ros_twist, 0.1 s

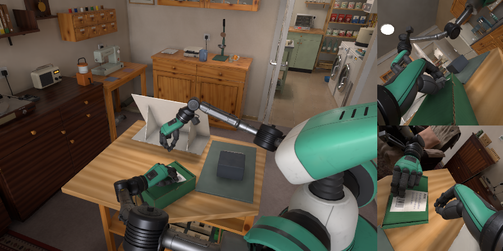R 654 -40 169, -1 0 -100, 53 85 0, 0, tips 15 41 124, 24 50 125, 6 50 124, -10 41 60, -22 41 54. L 554 27 94, -5 -75 -66, 17 65 -74, 0, tips 15 -41 123, 23 -52 125, 5 -52 125, -10 -43 56, -22 -42 51. Base. Camera -7 564 791, 59 -64 -49, -72 -69 3

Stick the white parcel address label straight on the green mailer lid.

right_twist: {linear: {x: -0.002, y: 0.015, z: -0.016}, angular: {x: 0.00, y: 0.00, z: 0.00}}
right_gripper: {position: 0.000}
right_thumb: {thumb_x: 0.000, thumb_y: 0.000, thumb_z: 0.000}
right_index: {index_x: 0.000, index_y: 0.000, index_z: 0.000}
right_middle: {middle_x: 0.000, middle_y: 0.000, middle_z: 0.000}
right_ring: {ring_x: 0.000, ring_y: 0.000, ring_z: 0.000}
right_little: {little_x: 0.000, little_y: 0.000, little_z: 0.000}
left_twist: {linear: {x: 0.003, y: 0.001, z: -0.004}, angular: {x: 0.00, y: 0.00, z: 0.05}}
left_gripper: {position: 0.000}
left_thumb: {thumb_x: 0.000, thumb_y: 0.000, thumb_z: 0.000}
left_index: {index_x: 0.000, index_y: 0.000, index_z: 0.000}
left_middle: {middle_x: 0.000, middle_y: 0.000, middle_z: 0.000}
left_ring: {ring_x: 0.000, ring_y: 0.000, ring_z: 0.000}
left_little: {little_x: 0.000, little_y: 0.000, little_z: 0.000}
cmd_vel: {linear: {x: 0.000, y: 0.000}, angular: {z: 0.00}}
